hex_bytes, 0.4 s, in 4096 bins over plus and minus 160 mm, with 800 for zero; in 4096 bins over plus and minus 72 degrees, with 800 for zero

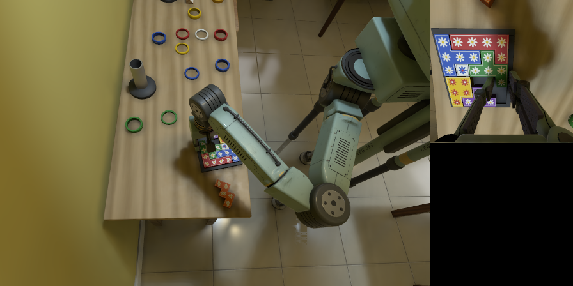R 32 775 337, 0 100 1, -97 0 -23, 30. Base. Camera 809, 9 91 40, 100 -9 0

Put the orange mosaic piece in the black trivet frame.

8137F878D8007FE7EBC0E800800800
